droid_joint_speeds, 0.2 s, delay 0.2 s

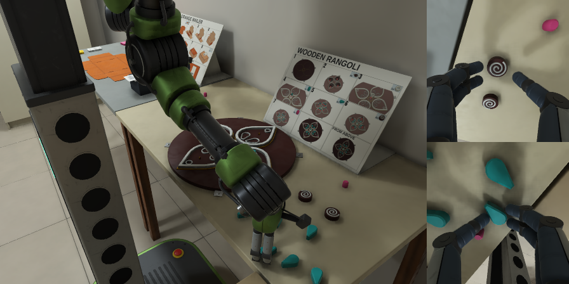R joints 86 -21 89 33 -92 52, 155 -384 20, 1 0 -100, -81 -59 0, 23, tips 0 -21 146, 12 20 147, -12 20 147. L joints 44 15 57 36 -90 61, 423 464 46, 0 0 -100, 36 -93 0, 42, tips 0 30 145, 12 -29 147, -12 -29 147. Torso joints 808. Base. Camera -180 -726 598, 45 72 -53, 83 -56 -5

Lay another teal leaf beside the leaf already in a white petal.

[0.00, 0.00, 0.00, 0.00, 0.00, 0.00, 0.98, 0.000, -0.008, 0.000, 0.000, -0.008, 0.000, 0.000, -0.008, 0.000, 0.00, 0.00, 0.00, 0.00, 0.00, 0.00, 0.67, 0.000, 0.000, 0.000, 0.000, 0.000, 0.000, 0.000, 0.000, 0.000, 0.000, 0.000, 0.000, 0.00]
